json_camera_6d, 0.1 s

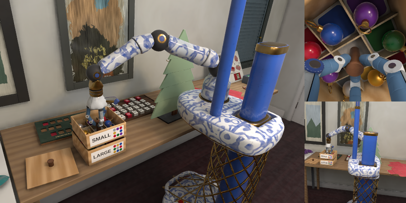R -260 103 1044, -5 90 43, -42 37 -83, 15, tips 0 -17 146, 13 8 146, -13 8 146. Base. Camera 707, 6 -90 -43
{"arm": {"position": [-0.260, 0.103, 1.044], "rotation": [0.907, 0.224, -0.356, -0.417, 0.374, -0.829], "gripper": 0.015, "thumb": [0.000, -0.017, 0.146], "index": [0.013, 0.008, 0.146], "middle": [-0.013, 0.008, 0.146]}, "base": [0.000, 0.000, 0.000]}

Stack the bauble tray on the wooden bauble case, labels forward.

{"arm": {"position": [-0.262, 0.106, 1.045], "rotation": [0.909, 0.214, -0.358, -0.415, 0.374, -0.829], "gripper": 0.001, "thumb": [0.000, 0.005, 0.134], "index": [-0.014, -0.009, 0.125], "middle": [0.014, -0.010, 0.125]}, "base": [0.000, 0.000, 0.000]}
